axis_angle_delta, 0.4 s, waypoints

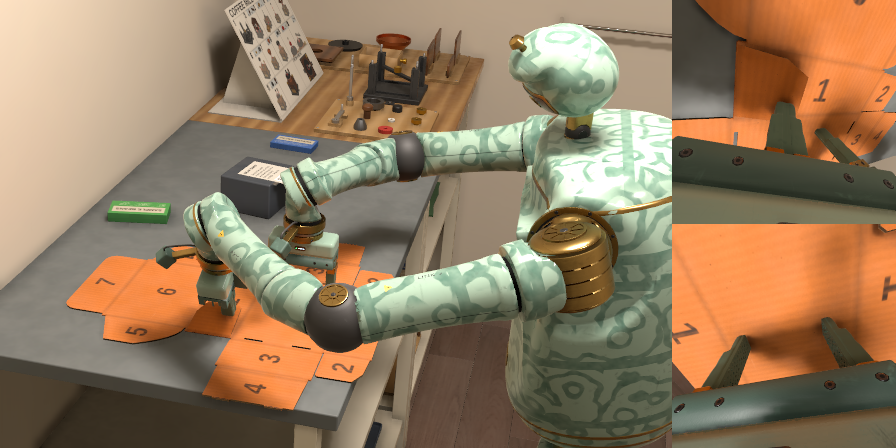R 512 -20 875, 0 -1 -100, 100 1 0, 84. L 612 74 891, 1 -41 -91, 0 -91 41, 0. Base. Camera 147 1577 1781, 17 -89 -42, -97 -22 5

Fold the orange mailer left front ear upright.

right position: -0.1 0.0 -1.1; rotation: -0.86 0.45 0.26 0.4; gripper: 8.4
left position: -1.5 4.8 4.4; rotation: 1.00 -0.02 -0.01 8.3; gripper: 0.0
base: 0.0 0.0 0.0
